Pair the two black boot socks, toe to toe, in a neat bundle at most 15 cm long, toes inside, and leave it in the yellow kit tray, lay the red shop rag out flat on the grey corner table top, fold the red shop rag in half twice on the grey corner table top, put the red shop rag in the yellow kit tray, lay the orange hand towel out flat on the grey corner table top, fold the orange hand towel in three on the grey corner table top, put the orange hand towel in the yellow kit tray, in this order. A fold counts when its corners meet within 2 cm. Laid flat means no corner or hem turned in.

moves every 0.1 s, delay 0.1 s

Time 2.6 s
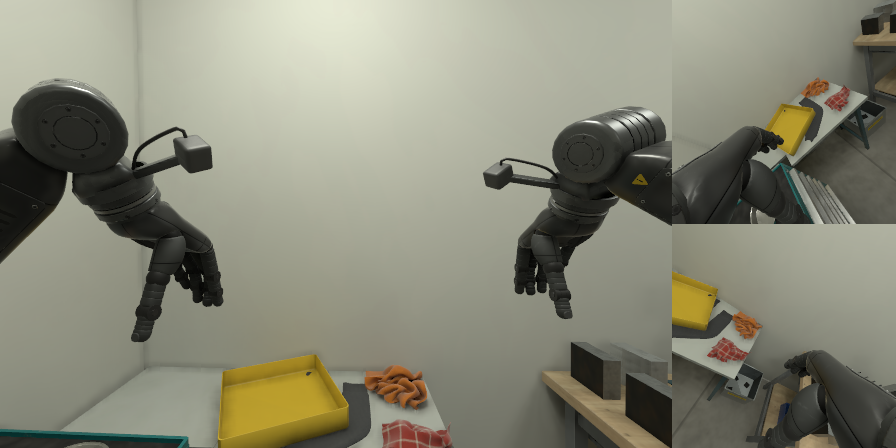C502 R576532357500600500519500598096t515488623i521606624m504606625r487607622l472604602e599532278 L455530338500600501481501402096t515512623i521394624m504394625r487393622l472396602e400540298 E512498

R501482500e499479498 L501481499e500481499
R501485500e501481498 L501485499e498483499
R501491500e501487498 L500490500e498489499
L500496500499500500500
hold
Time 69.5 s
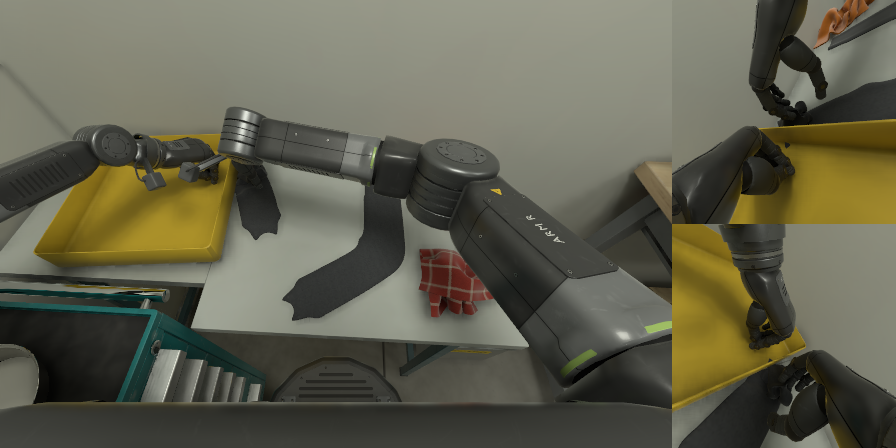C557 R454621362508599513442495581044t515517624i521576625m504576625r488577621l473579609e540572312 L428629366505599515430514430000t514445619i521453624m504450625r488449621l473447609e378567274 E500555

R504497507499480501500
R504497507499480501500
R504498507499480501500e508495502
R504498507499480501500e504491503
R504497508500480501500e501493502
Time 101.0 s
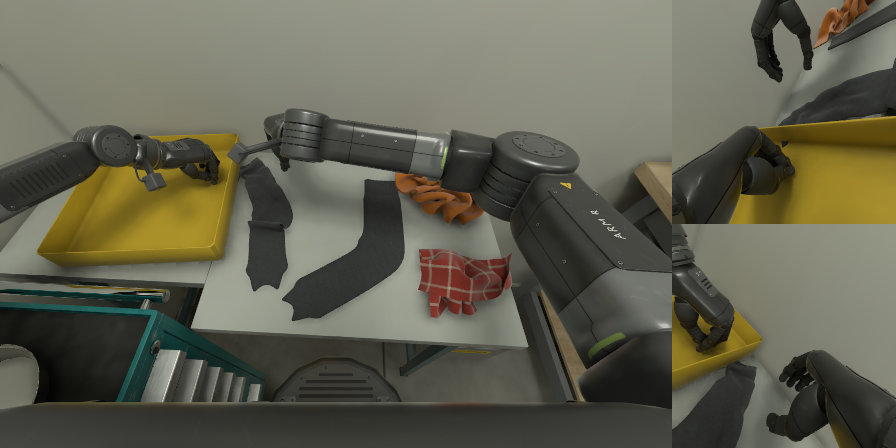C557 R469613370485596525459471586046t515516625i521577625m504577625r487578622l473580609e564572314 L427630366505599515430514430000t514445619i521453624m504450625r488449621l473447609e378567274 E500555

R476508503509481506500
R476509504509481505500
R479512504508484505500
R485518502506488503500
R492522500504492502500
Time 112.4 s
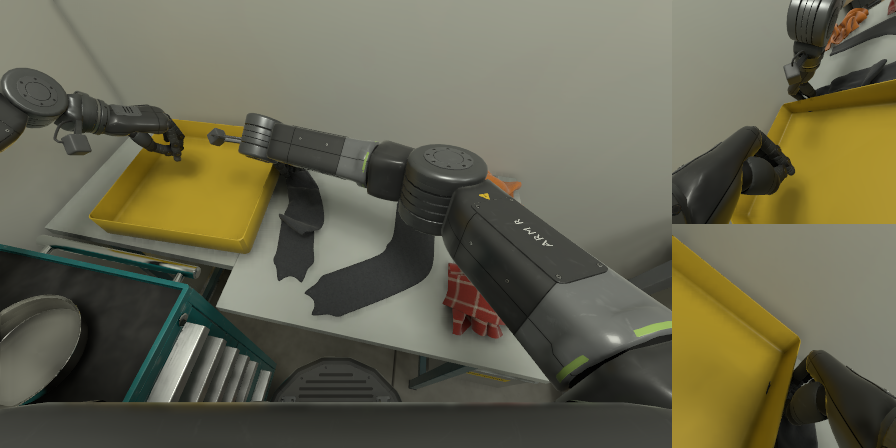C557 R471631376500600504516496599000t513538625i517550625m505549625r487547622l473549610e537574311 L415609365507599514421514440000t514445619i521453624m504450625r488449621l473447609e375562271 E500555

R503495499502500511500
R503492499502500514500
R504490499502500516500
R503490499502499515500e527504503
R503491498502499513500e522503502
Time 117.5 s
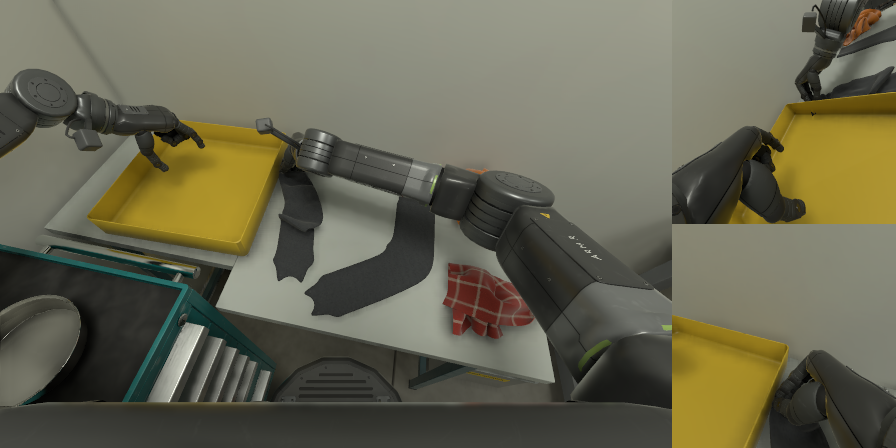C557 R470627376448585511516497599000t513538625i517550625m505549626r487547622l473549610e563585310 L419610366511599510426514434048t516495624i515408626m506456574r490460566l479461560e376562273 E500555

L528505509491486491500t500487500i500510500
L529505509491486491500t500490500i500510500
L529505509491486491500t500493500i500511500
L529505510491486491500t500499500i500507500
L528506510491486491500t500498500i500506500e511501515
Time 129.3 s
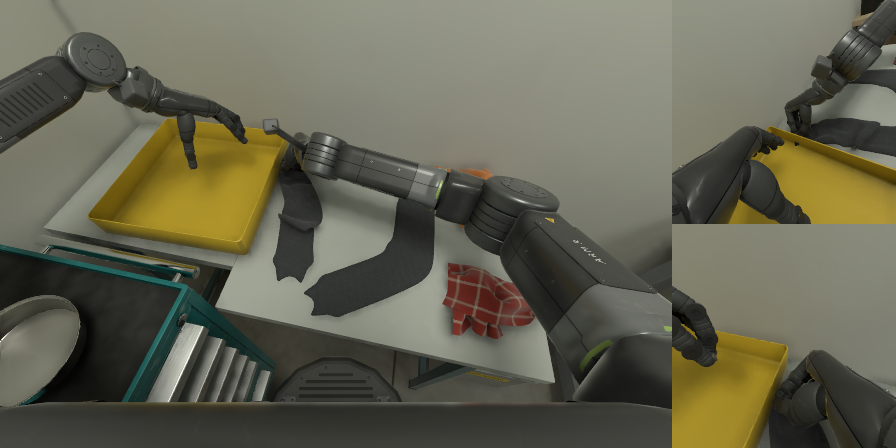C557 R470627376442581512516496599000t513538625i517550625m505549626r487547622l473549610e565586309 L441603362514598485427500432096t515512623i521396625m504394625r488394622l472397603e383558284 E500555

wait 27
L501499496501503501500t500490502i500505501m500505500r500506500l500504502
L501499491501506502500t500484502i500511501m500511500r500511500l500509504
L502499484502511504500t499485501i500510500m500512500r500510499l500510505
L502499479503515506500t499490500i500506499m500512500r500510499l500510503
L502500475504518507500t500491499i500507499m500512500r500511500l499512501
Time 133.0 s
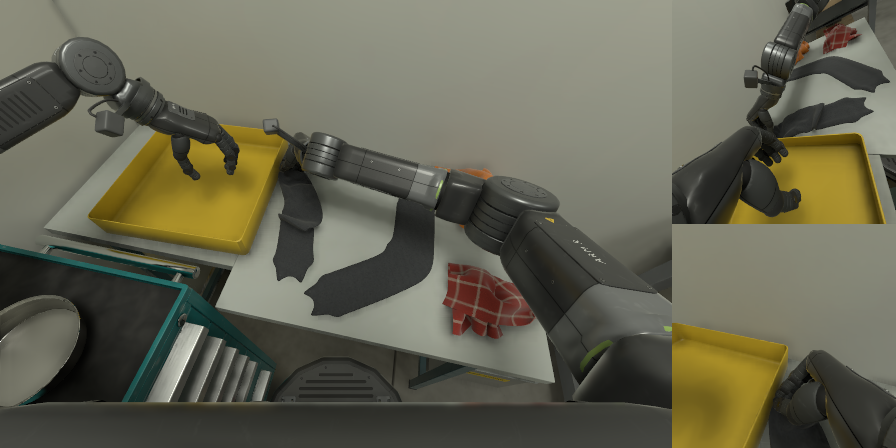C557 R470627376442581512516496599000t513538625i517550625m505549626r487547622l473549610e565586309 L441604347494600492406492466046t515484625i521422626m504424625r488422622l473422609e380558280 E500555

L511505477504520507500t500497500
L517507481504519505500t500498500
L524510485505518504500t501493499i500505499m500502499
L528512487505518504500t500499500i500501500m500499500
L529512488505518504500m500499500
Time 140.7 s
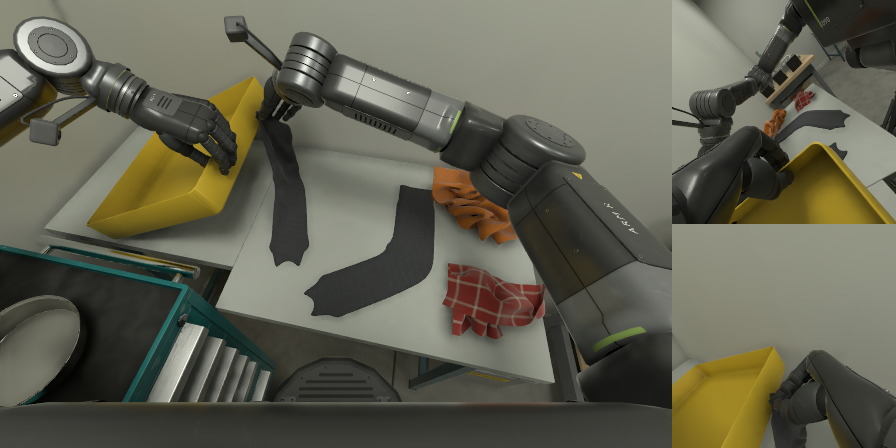C557 R466588377442581512516496599000t514538625i517550625m505549626r487547622l473549610e562566315 L453588336527596506405526517000t516458624i520445624m504446625r487448621l472446609e378559276 E500555

R491468500 L488472501498500488500
R490468501 L487473501497500488500
R488469502 L486473502497499488500
R486470501e481474500 L485474502497499488500e497496497
R484472501e482470499 L483476502497500488500
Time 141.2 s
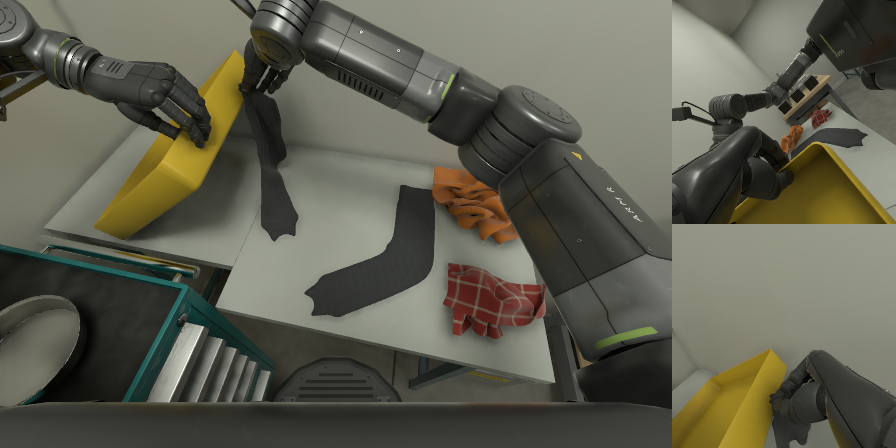C557 R460574378442581512516497599000t514538625i517550625m505549626r487547622l473549610e555558316 L447574337546589503412545516000t516458624i520445624m504446625r487448621l472446609e376559274 E500555

R483473501e480466498 L482477502498500488500
R485475502e479469497 L483479502498500489500
R489479502e484474496 L488483502498500492500
R493485500e488483496 L492488501498500494500e502504503
Re493491498 L497492500e502504502
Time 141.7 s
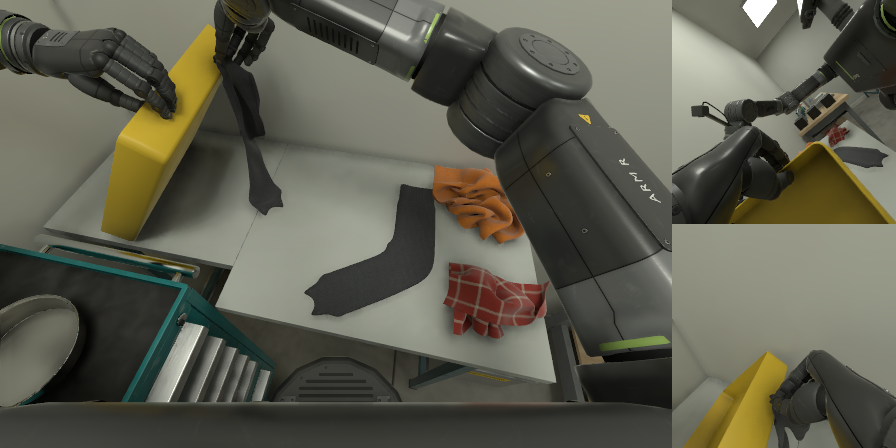C557 R452562379443581512516497599000t514538625i517550625m505549626r487547622l473549610e547543315 L440564338562579500422561514000t516458624i520445624m504446624r488448621l472446609e376558273 E500555

R501497499 Lt502474488i500512495r500502499
hold
hold
R501498498
hold
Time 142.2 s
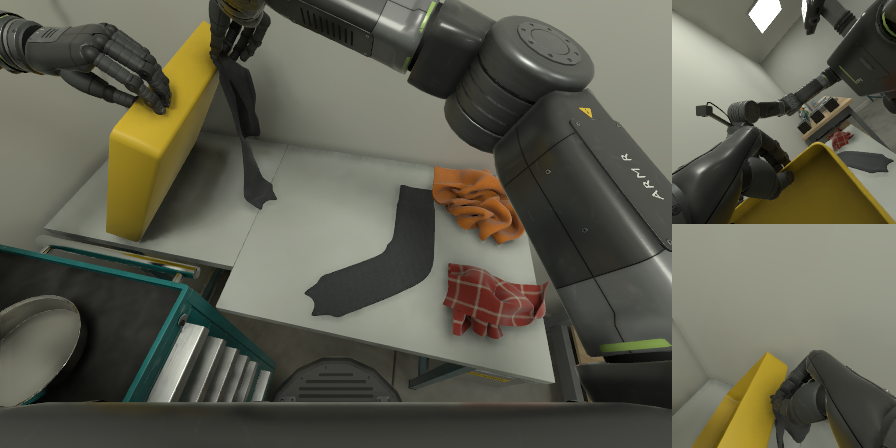C557 R451561379442581512516496599000t514538625i517550625m505549626r487547622l473549610e546542315 L439563338564577499424564514000t516459624i521445624m504446624r487448621l472446609e376560273 E500555

hold
L502499498
hold
R502498498
L501499498
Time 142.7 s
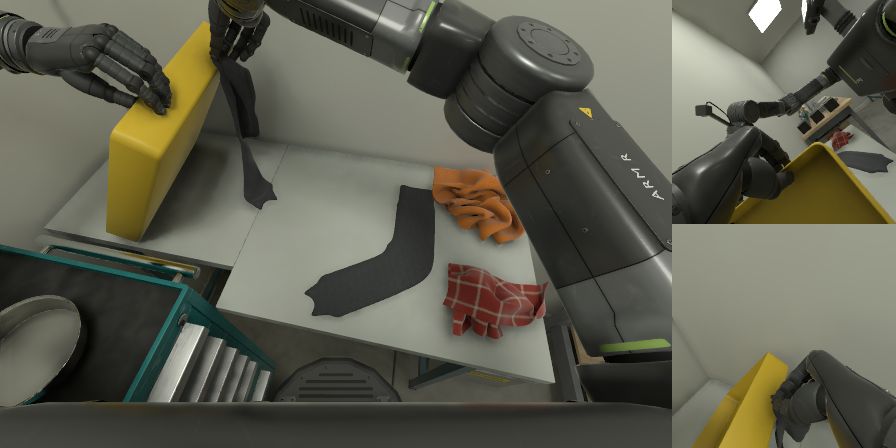C557 R451561379442581512516496599000t514538625i517550625m505549626r487547622l473549610e546542315 L439563338564577499424564514000t516459624i521446624m504446624r487448621l472446609e376560273 E500555

hold
hold
hold
hold
hold
Lt501474487
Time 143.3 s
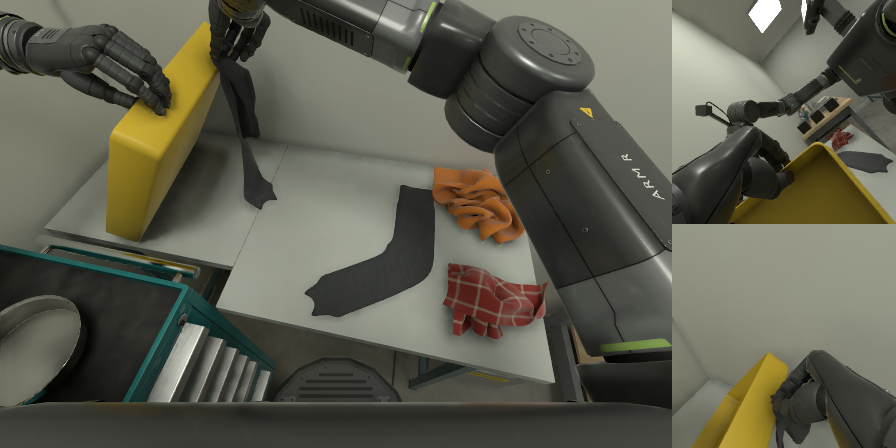C557 R451561379442581512516496599000t514538625i517550625m505549626r487547622l473549610e546542315 L439563338564577499424564514000t516459624i521445624m504446624r487448621l472446609e376560273 E500555

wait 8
R500499499
R499500499e496495498
R498501499e497494498
R498502499e494493499
R497501499e494493498
R496498500e493493497
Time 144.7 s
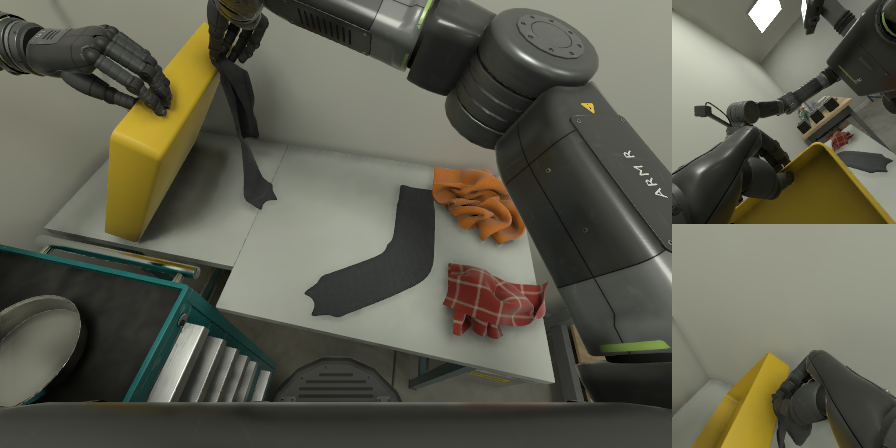C557 R450562379442581512516496599000t514538625i517550625m505549626r487547622l473549610e545539314 L439563338564577499424564513000t516459624i521446624m504446624r487448621l472446609e376560273 E500555

R496495500e492492497
R496495499e491492497
R497495499 Lr501501500
R496494500
R496493500
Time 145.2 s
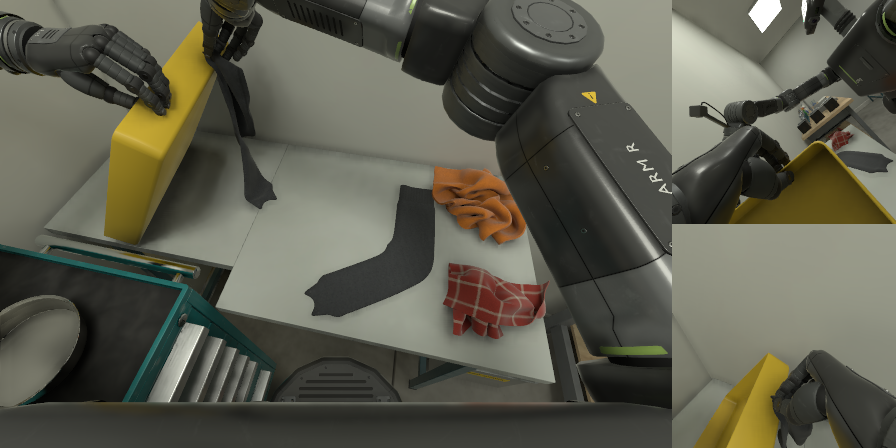C557 R448561380443581512516497599000t514538625i517550625m505549626r487547622l473549610e542536313 L439563338564577499424564513000t516459624i521445624m504447624r487449621l472446609e376560273 E500555

R496494500
R497494499
R499495499
hold
hold
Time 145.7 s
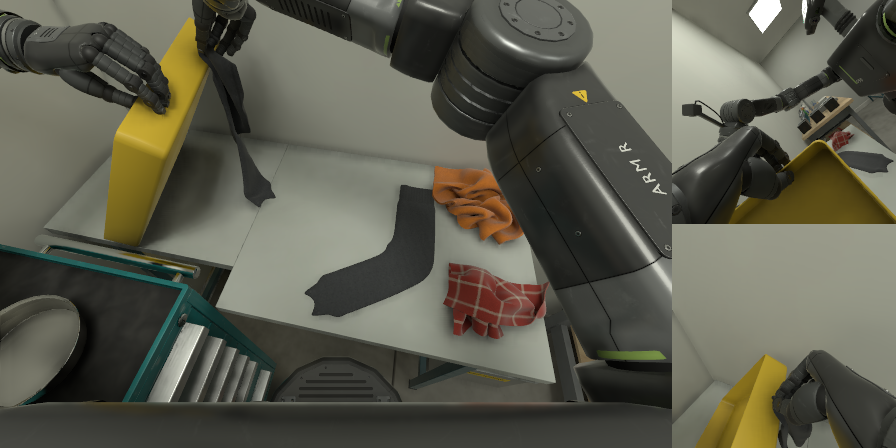C557 R446559380443581512516496599000t514538625i517550625m505549626r487547622l473549610e539535312 L439562338564577499424564513000t516458624i521445624m504447624r488449621l472446609e376560273 E500555

hold
hold
hold
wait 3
R501498498
R500499498
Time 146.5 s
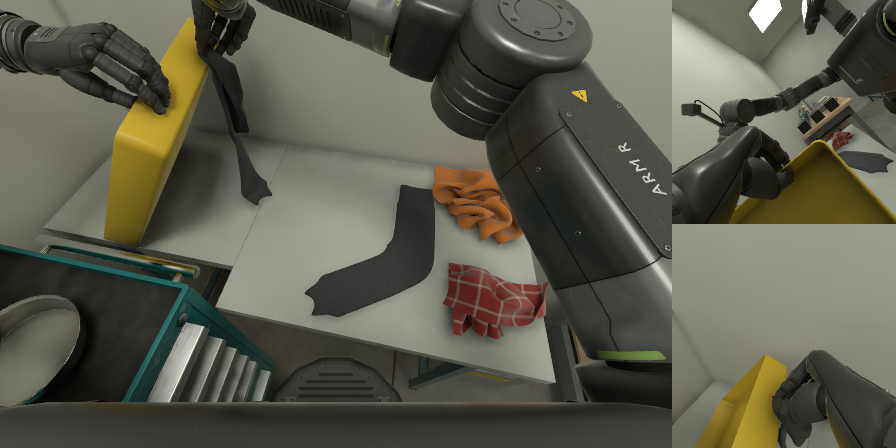C557 R446559380443581512516496599000t514538625i517550625m505549626r487547622l473549610e539535312 L439563338564577499424564513000t516458624i521445624m504447624r488449621l472446609e376560273 E500555

R499500498 Lt500474488i499513494
R499501499
R499502499
R499501498 Lt500474487r499500500
R500500498
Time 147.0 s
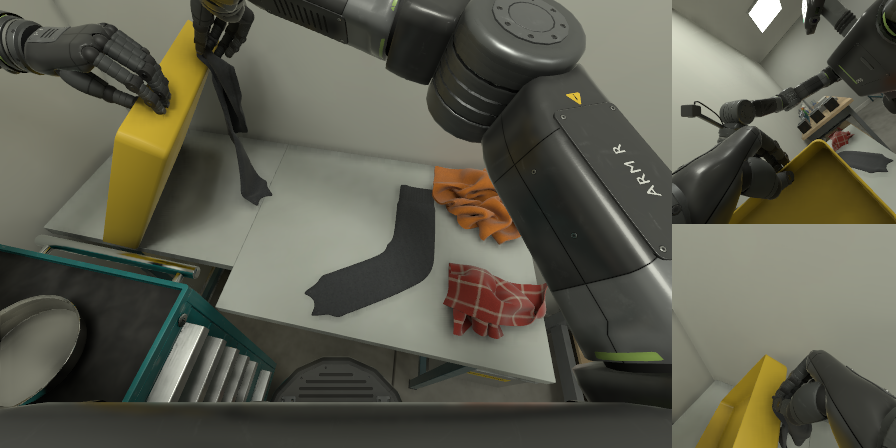C557 R445560380443581512516496599000t514538625i517550625m505549626r487547622l473549610e539536312 L439563338564577499424564513000t516459624i520445624m504447624r488449621l472446609e376560273 E500555

hold
hold
Li500514494r501503499
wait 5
R501499498
R500500498
R499501498
R499502499
R499502499
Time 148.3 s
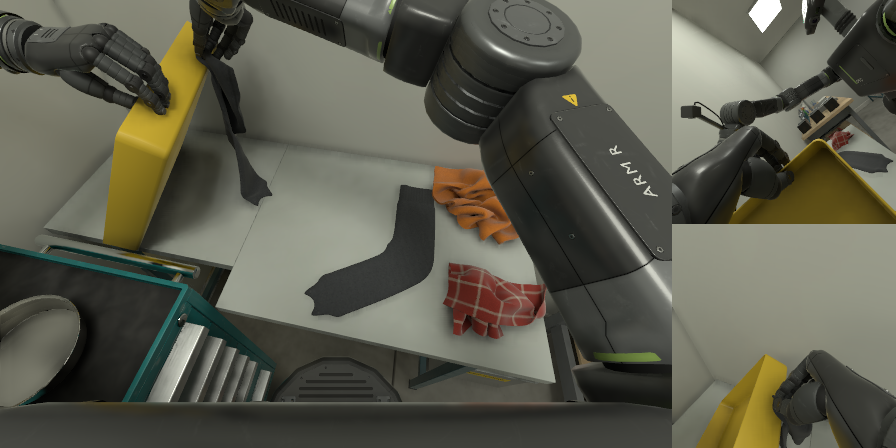C557 R444561380442581512516496599000t514538625i517550625m505549626r487547622l473549610e538537312 L439563338564577499424564513000t516459624i521445624m504447624r488450621l472446609e376560273 E500555

R499502498
hold
hold
hold
hold
hold
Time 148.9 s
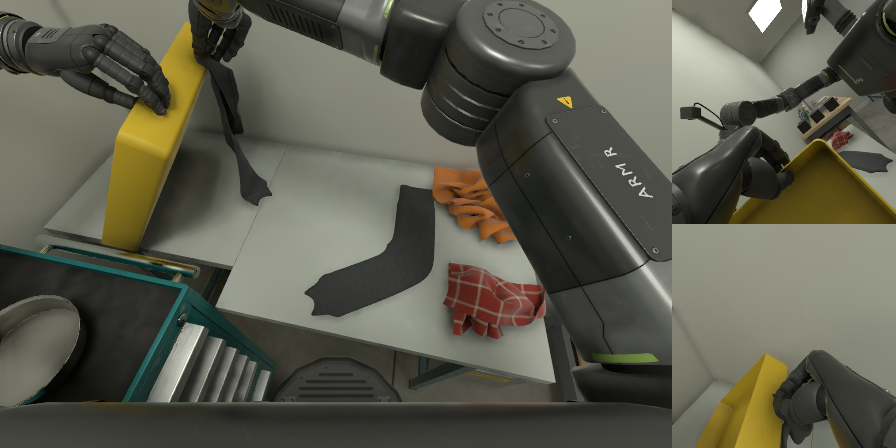C557 R444562380442581512516496599000t514538625i517550625m505549626r487547622l473549610e537537312 L439563338564577499424564513000t516459624i521445624m504448624r488450621l472446609e376560273 E500555

R501499499
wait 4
R500499498 Lt499474487m501507497
R499498498
R498497498
R497496498
R496496498
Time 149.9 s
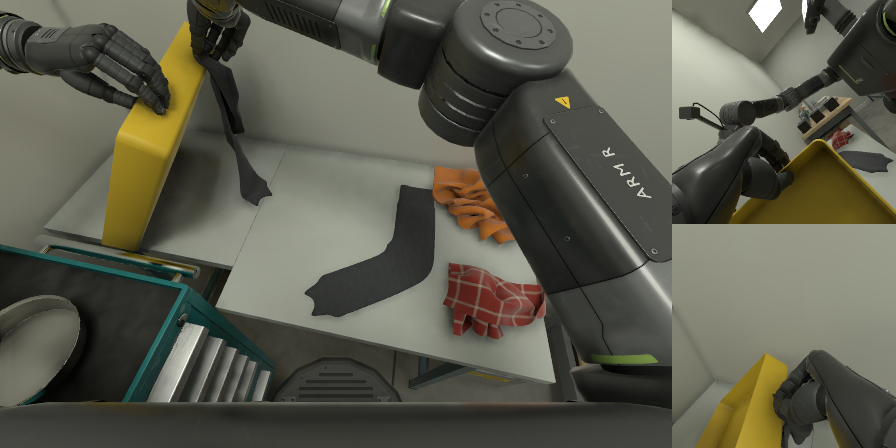C557 R443562380443581512516497599000t514538625i517550625m505549626r487547622l473549610e537537312 L439563338564577499424564513000t516459624i521446624m505448624r488450620l472446609e376560273 E500555

R496495498
R496495498
hold
R499497498
hold
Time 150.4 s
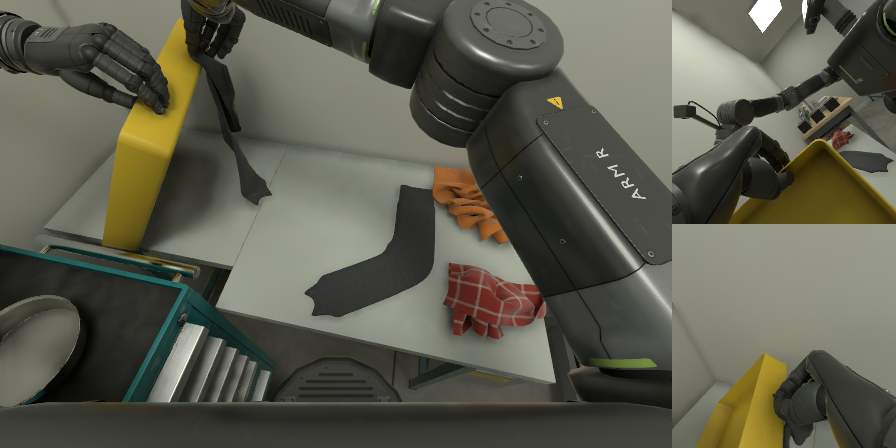C557 R441560380443581512516496599000t514538625i517550625m505549626r487547622l473549610e534536311 L439563338564577500424564513000t515459624i521446624m505448624r488451620l472446609e376560272 E500555

hold
hold
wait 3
R501497497
hold
R502496498 Lm500506497
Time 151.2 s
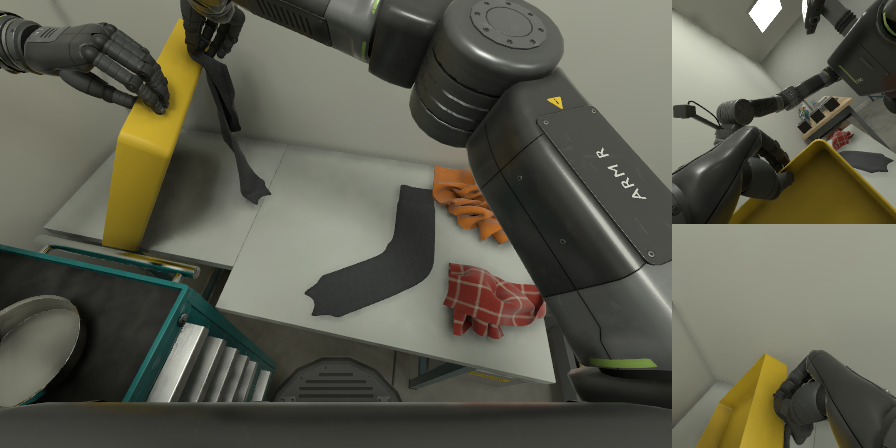C557 R441560380443581512516496599000t514538625i517550625m505549626r487547622l473549610e534536311 L439563338564577500424564513000t516459624i521446624m505448624r488451620l472446609e376560272 E500555

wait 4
R501498498
hold
R500497498
R499496498
R497495498
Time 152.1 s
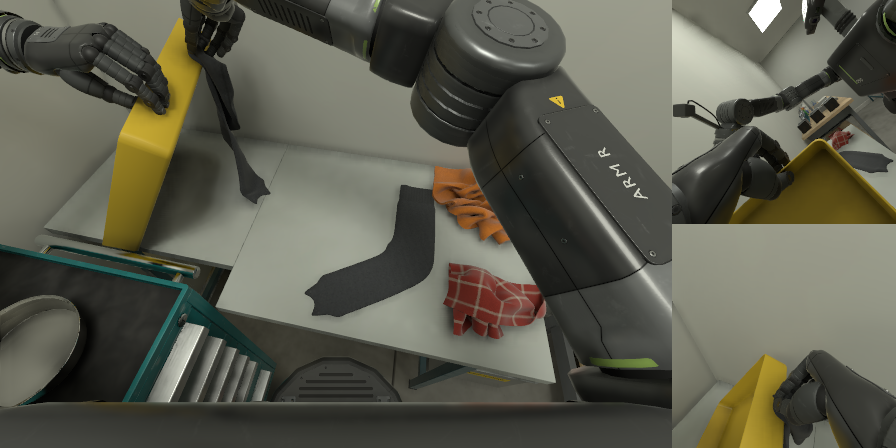C557 R441560380443581512516496599000t514538625i517550625m505549626r487547622l473549610e534536311 L439563338564577499424564513000t516459624i521446624m504448624r488451620l472446609e376560273 E500555

R497495497
R497496497
R499497498
hold
hold
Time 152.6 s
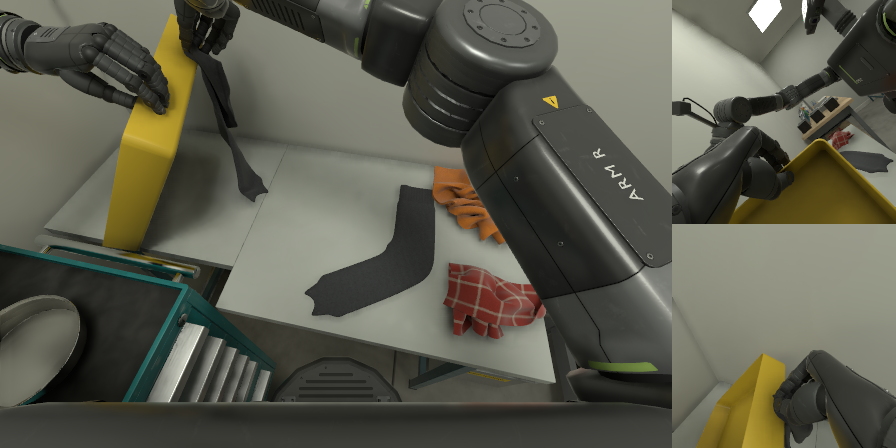C557 R440559380443581512516496599000t514538625i517550625m505549626r487547622l473549610e532536310 L439563338564577500424564513000t516459624i521446624m504448624r488451620l472446609e376560273 E500555

R501498498 Lm500505498r500502499
hold
hold
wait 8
R503497498500500499500 L503498498500501499500
R506496498499501498500 L505496498499501498500
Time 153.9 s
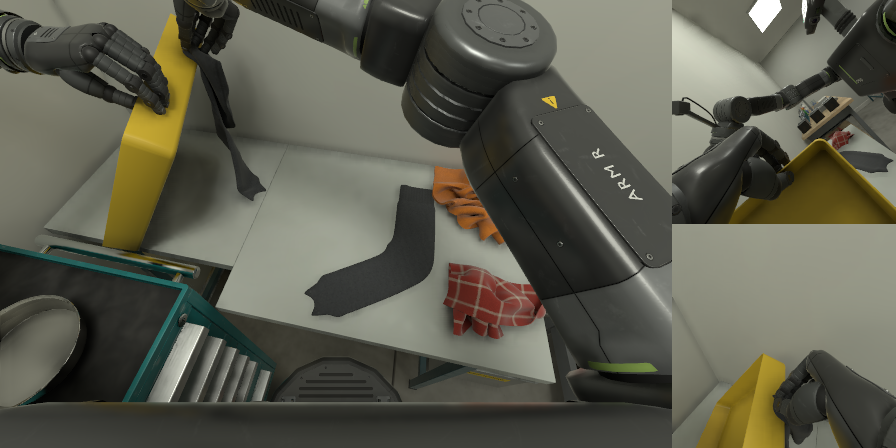C557 R440558380443581512516496599000t514538625i517550625m505549626r487547622l473549610e532536310 L439563338564577499424564513000t515459624i521445624m504448624r488451620l472446609e376560273 E500555

R510495497499502495500 L507494498499502495500
R513494497499503493500 L509492498498503494500e505510505
R515492496499503492500 L511492497498504492500e506513506
R515491495499503492500 L512492496498504492500e506513506
R516492495499503493500 L512493495499503493500e505512505
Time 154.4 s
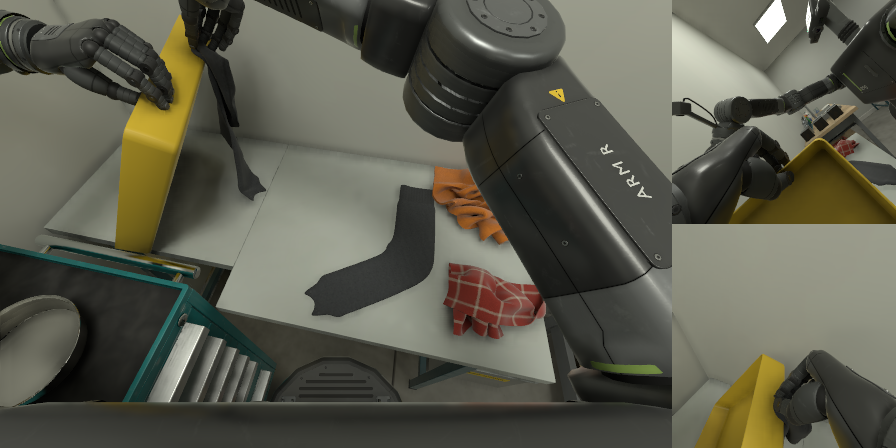C557 R445557379451586513519496598000t514538625i517550625m505549626r487547622l473549610e532532309 L442560337571570495431571515000t515459624i521445624m504448624r488451620l472446609e378564275 E500555

R516491494499502493500 L513492495500503494500e505511504
R516491494500502494500 L513493494500502494500e504511503
R515491493500502494500 L514493494500502494500e504510503
R515491493501502494500 L514493494500502494500e504511502
R515491493500502494500 L513493494500503494500t499475488i499515493m501504499e505511503
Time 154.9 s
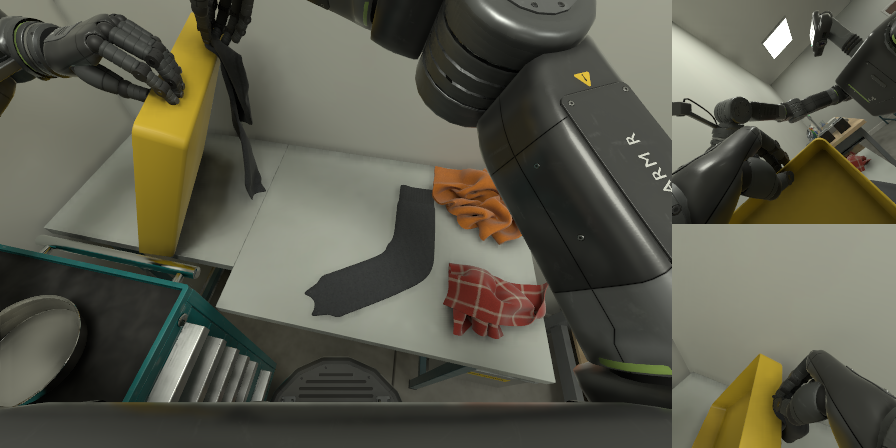C557 R452554377461591514523495597000t514538625i517550625m505549626r487547622l473549610e534528309 L448557335578562493439578517000t516459624i521445624m504448624r488451620l472446609e380569276 E500555

R516491493500502494500 L513494494500503494500e505512502
R515491493500502493500 L513494495500503493500e506513503
R515491493500503492500 L513494495500503492500e507514503
R514491493500503491500 L512494494500503491500e507515503
R513491492500503491500 L511494494500504491500i501516492e508515503
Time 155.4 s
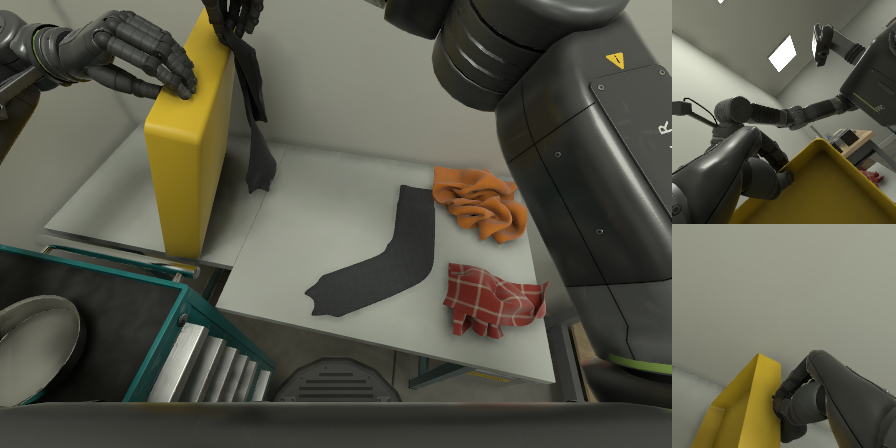C557 R458551375471594516525492596000t514538625i517550625m505549626r487547622l473549610e536524308 L453555334584554490448583519000t515459624i519445624m504448624r488451620l472446609e382574277 E500555

R512492493500503491500 L510495494500503491500e508515503
R510493494500502493500 L508496495500503493500e507513502
R508494496500502495500 L506497496500502495500i500515493r500501500e505509502
Le503505502
Li499513494
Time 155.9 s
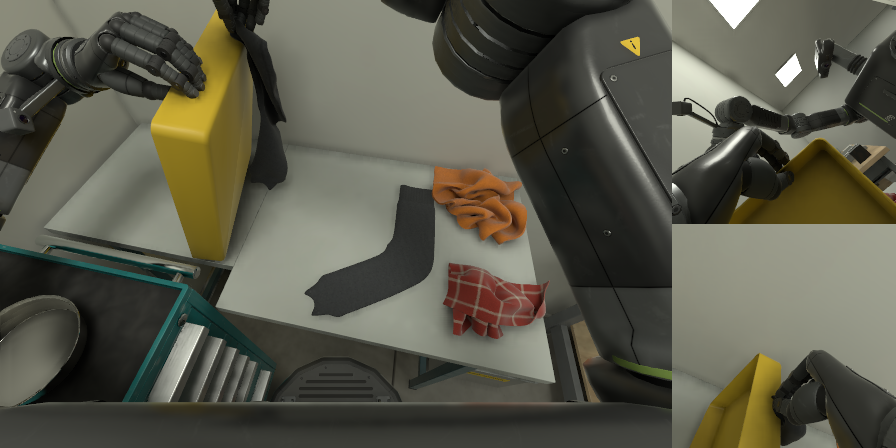C557 R463548373484597516528489595000t514538625i517550625m505549626r487547622l473549610e535521306 L457553332589543486460589521000t516459624i522446624m505448624r488451620l472446609e385580278 E500555

hold
hold
hold
hold
hold
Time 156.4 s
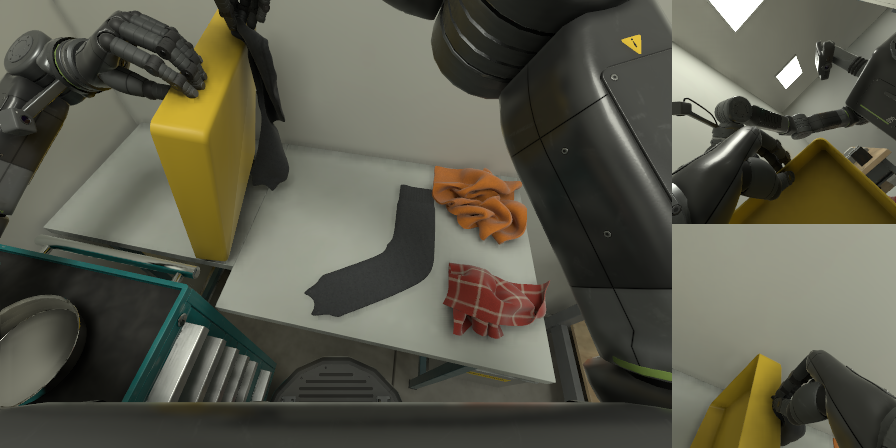C557 R463548373485597516528488595000t514538625i517550625m505549626r487547622l473549610e534521306 L457552331590542486461590521000t516459624i523446624m505448624r488451620l472446609e385580278 E500555

hold
hold
hold
hold
hold
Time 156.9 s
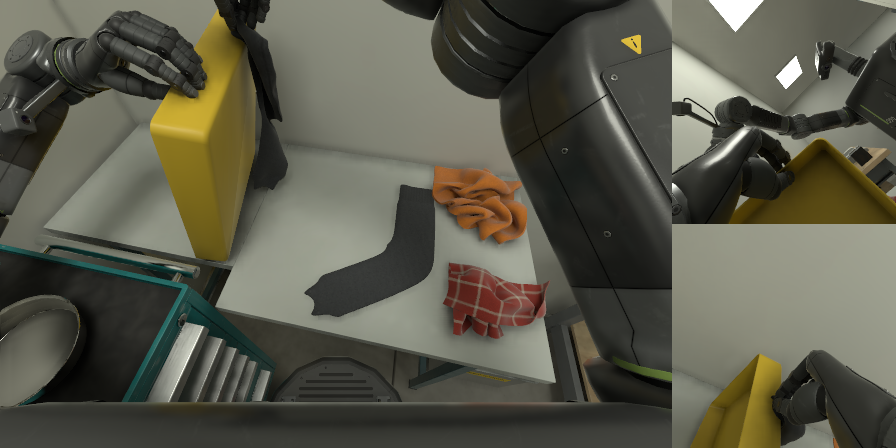C557 R463548373485597517528488595000t514538625i517550625m505549626r487547622l473549610e534521306 L457552331590542486461590521000t516459624i523446624m505448624r488451620l472446609e385580278 E500555

hold
hold
hold
E501497
Lr501502499 E507478
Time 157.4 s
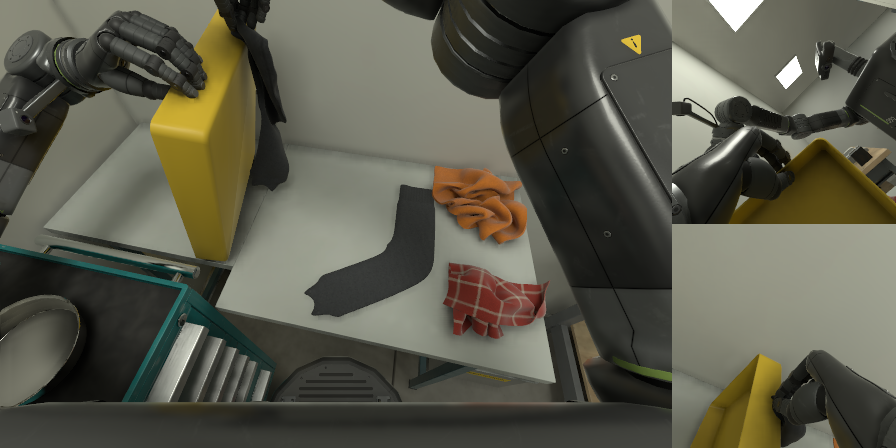C557 R463548373485597517528488595000t514538625i517550625m505549626r487547622l473549610e534521306 L457552331590542486461590521000t516459624i523446624m505448624r488451620l472446609e385580278 E500555

E516449
E525422
E529410
E525422
E516450
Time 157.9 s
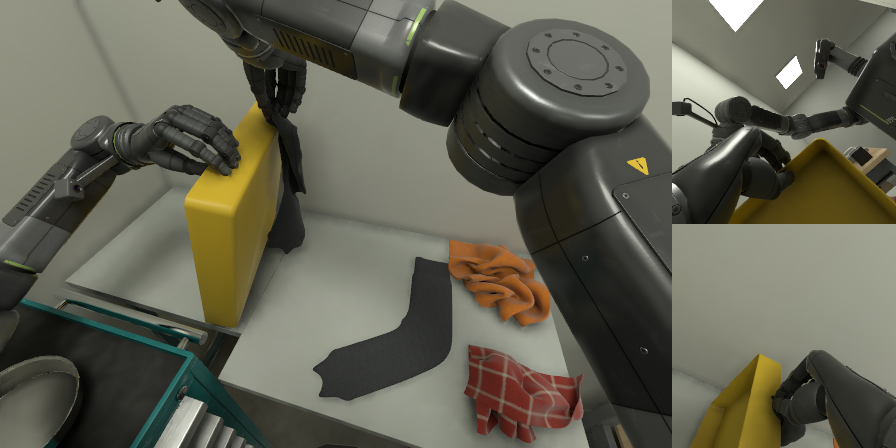C542 R475553373486597518536488593000t514538625i517550625m505549626r487547622l473549610e540526301 L465558332588542479463590524000t516459624i523446624m505448624r488451620l472446609e389585285 E505540

hold
hold
hold
hold
hold
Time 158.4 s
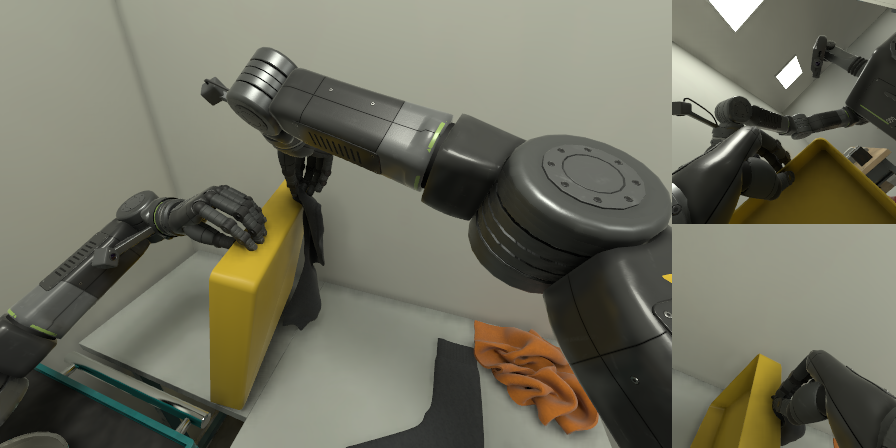C532 R483557373487597518541488591000t514538625i517550625m505549626r487547622l473549610e544530297 L471562333587542474464590526000t516459624i523446624m505448624r488451620l472446609e393589290 E508530

hold
Li497514493
hold
hold
hold
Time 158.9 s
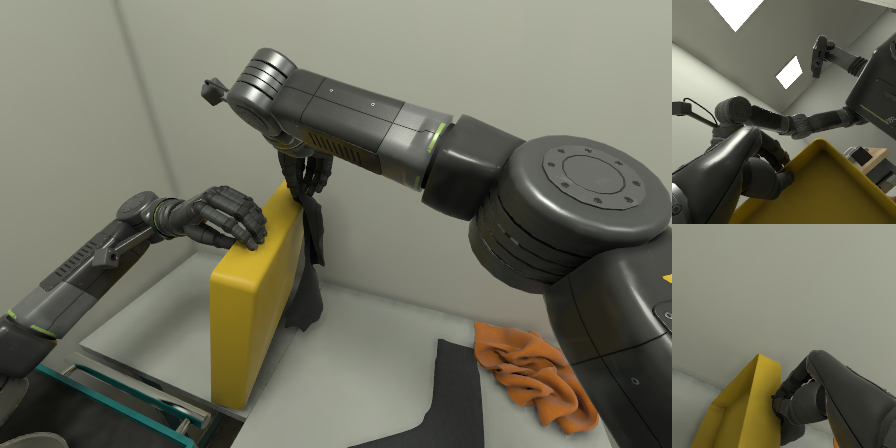C532 R483557373487597518541488590000t514538625i517550625m505549626r487547622l473549610e544530298 L471562333587542474464590526000t516459624i520446624m505448624r488451620l472446609e393589290 E508530

Li500515493
hold
hold
hold
hold
hold
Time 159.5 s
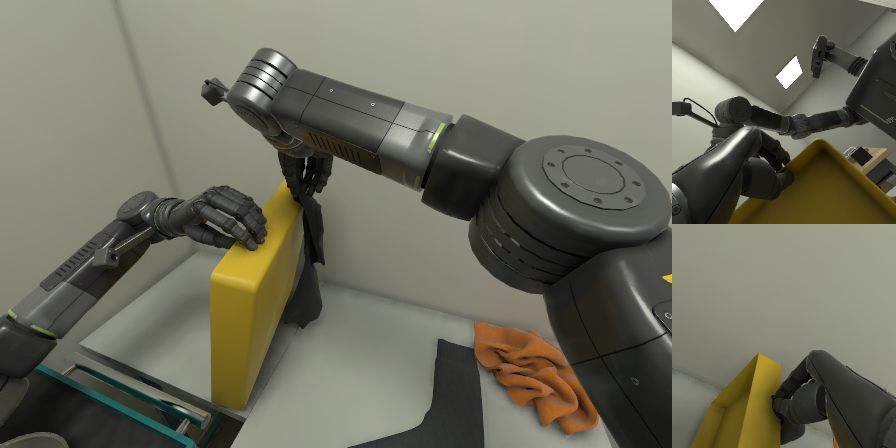C532 R483557373487597518541488590000t514538625i517550625m505549626r487547622l473549610e544530297 L471562333587542474464590526000t516459624i522446624m505448624r488451620l472446609e393589290 E508530

hold
hold
hold
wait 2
R501499498
R501500498
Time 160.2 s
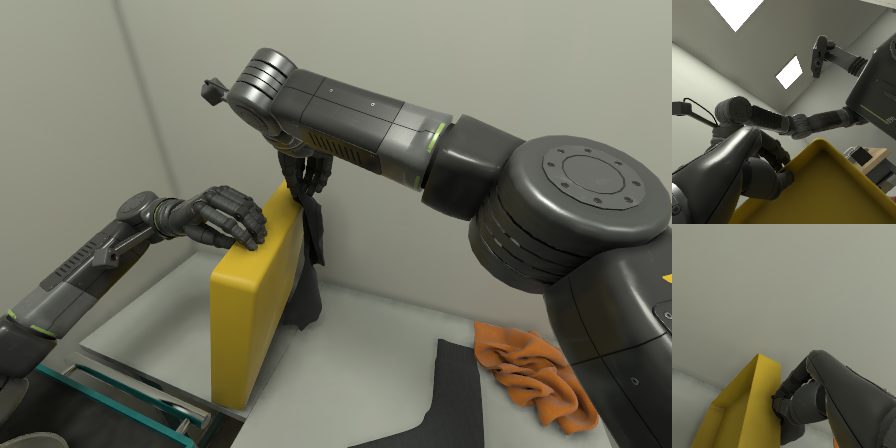C532 R483557373487597518541488591000t514538625i517550625m505549626r487547622l473549610e544530297 L471562333587542474464590526000t516459624i522446624m505448624r488451620l472446609e393589290 E508530

R501501498
R501501498
R501501499
R500501499 L501498499501500500500
hold
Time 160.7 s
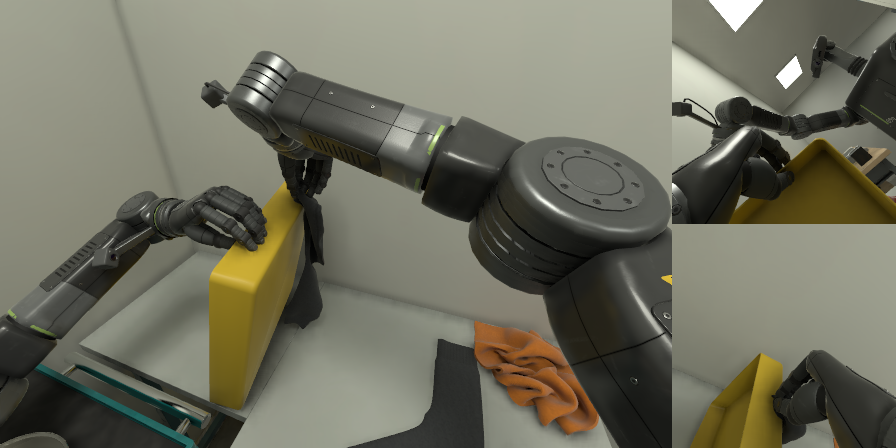C532 R483558373487597519541488590000t514538625i517550625m505549626r487547622l473549610e544530298 L471562333587542474464590526000t516459624i522446624m505448624r488451620l472446609e393589290 E508530

hold
hold
hold
hold
hold
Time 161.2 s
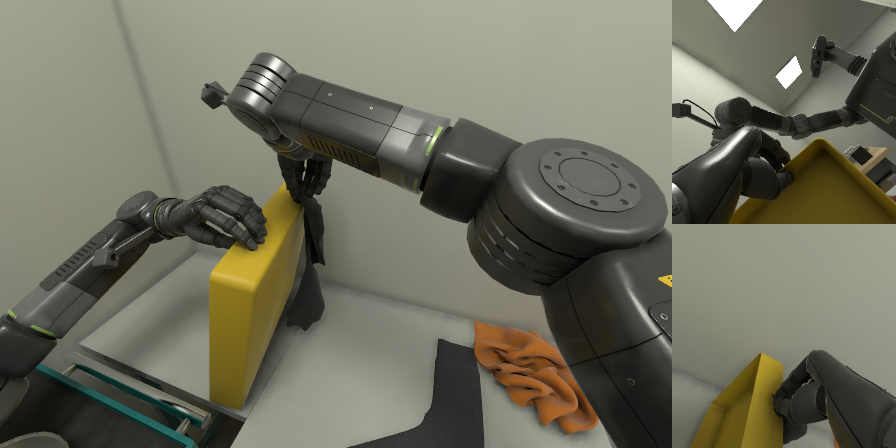C532 R483558373487597518541488590000t514538625i517550625m505549626r487547622l473549610e544530298 L471562333587542474464590527000t516459624i522446624m505448624r488451620l472446609e393589290 E508530

R500499498
R499499498
R498498499
R497497499 Lt500475488
R496497499
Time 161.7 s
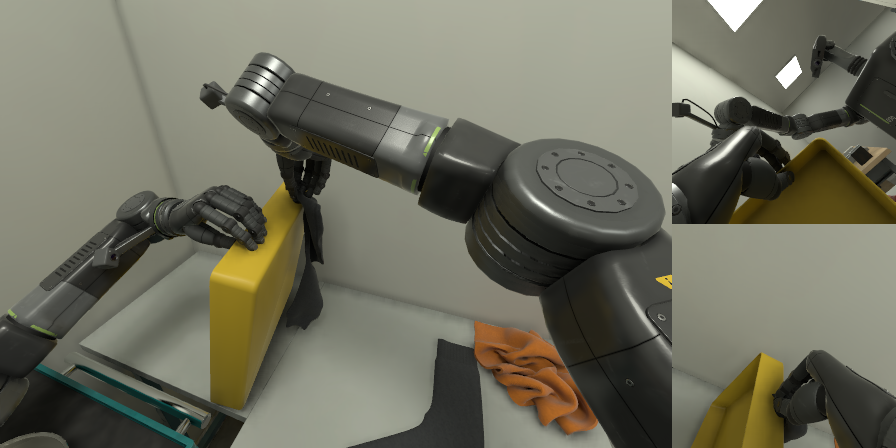C532 R482558373487597518541488590000t514538625i517550625m505549626r487547622l473549610e543531298 L471562333587542474464590527000t516459624i522446624m505448624r488452620l472446609e393589290 E508530

R496497499
R497498499 L502499498
R498498499
R499498498
hold
